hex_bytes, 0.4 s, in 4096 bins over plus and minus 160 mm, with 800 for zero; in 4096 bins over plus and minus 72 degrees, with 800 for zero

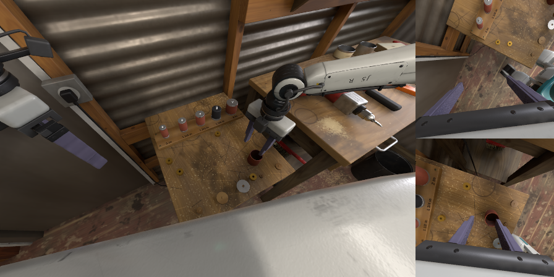R 175 438 278, 0 100 1, 60 1 -80, 63. L -307 287 169, 0 100 0, 88 0 -47, 128. Base. Head -12 55. Camera 1276, 0 82 58, 100 0 0

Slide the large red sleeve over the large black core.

7E9910885800800800825800800800800800800000800800800800800
